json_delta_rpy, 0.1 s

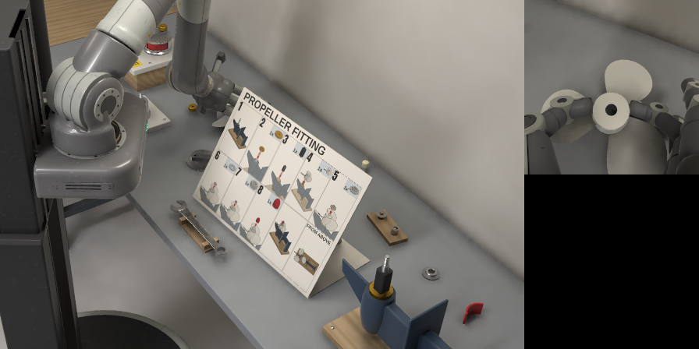R 351 528 46, 39 62 -68, 84 -54 0, 44, tips 0 -35 159, 30 102 173, 0 32 161, -30 101 174. Base. Camera 318 -1370 1308, 6 78 -62, 100 -3 5

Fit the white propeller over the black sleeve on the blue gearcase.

{"arm": {"grip": 0.19}}
